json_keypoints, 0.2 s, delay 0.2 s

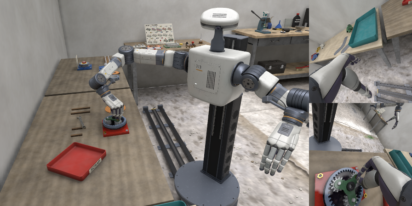R 503 -293 82, 0 0 -100, -29 96 0, 0, tips 15 40 123, 17 52 124, 6 44 68, -10 40 61, -21 40 55. L 408 473 188, 0 0 -100, -100 0 0, 96, tips 15 12 123, 21 -106 124, 4 -106 125, -13 -107 122, -28 -104 102. Base. Camera 1121 652 705, -62 -65 -44, -72 69 -1
{"right": {"points": [502.1, -293.1, 202.3, 505.5, -302.7, 82.3, 499.7, -283.5, 82.3], "thumb": [15.3, 39.9, 122.8], "index": [16.7, 52.0, 124.1], "middle": [6.3, 43.8, 68.2], "ring": [-9.6, 40.4, 60.7], "little": [-21.2, 39.7, 54.7]}, "left": {"points": [407.9, 472.7, 307.8, 350.0, 472.9, 187.8, 466.0, 472.8, 187.8], "thumb": [15.0, 12.0, 123.1], "index": [21.1, -105.6, 124.2], "middle": [4.0, -106.2, 125.3], "ring": [-12.6, -106.9, 121.5], "little": [-28.1, -104.4, 102.2]}, "base": [0.0, 0.0, 0.000]}

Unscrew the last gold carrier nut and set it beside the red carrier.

{"right": {"points": [500.7, -293.6, 197.4, 510.3, -296.9, 77.4, 490.8, -290.5, 77.4], "thumb": [15.6, 44.2, 121.6], "index": [17.7, 46.9, 122.1], "middle": [6.3, 43.9, 63.7], "ring": [-9.5, 41.4, 57.3], "little": [-20.4, 40.4, 52.3]}, "left": {"points": [408.7, 472.6, 307.8, 350.7, 472.7, 187.8, 466.7, 472.5, 187.8]}, "base": [0.1, 0.1, 0.000]}
